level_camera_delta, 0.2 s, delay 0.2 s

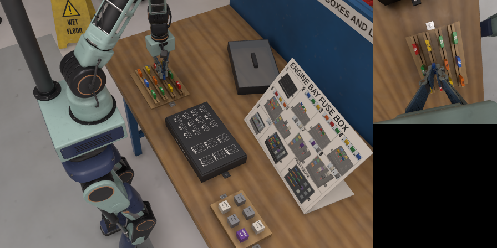R -101 1096 1148, 0 100 0, -89 0 -46, 8. Base. Camera 1156, 0 78 63, 100 1 0

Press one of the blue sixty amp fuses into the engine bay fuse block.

R525450470500500500492 B500500500
